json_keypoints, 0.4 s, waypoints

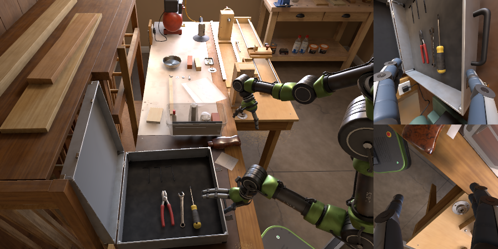R 599 -221 85, 0 0 -100, 100 0 0, 126, tips 0 -75 146, 12 74 147, -12 74 147. L 385 320 122, 61 42 -68, -56 -38 -74, 126, tips 0 71 147, 12 -74 147, -12 -74 147. Camera 98 817 1108, 49 -53 -69, -73 -69 1
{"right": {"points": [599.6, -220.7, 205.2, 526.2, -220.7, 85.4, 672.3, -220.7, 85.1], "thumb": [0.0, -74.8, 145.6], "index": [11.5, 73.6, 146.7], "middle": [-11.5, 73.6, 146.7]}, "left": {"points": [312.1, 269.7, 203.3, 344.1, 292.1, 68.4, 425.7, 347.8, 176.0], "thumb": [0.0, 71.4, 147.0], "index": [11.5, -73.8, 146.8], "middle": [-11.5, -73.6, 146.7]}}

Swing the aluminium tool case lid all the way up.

{"right": {"points": [599.4, -220.6, 205.2, 526.3, -220.6, 85.3, 672.4, -220.6, 85.1]}, "left": {"points": [309.5, 254.9, 221.3, 342.9, 278.4, 86.9, 423.3, 333.1, 195.9], "thumb": [0.0, 71.1, 147.3], "index": [11.5, -73.9, 146.2], "middle": [-11.5, -74.1, 146.4]}}
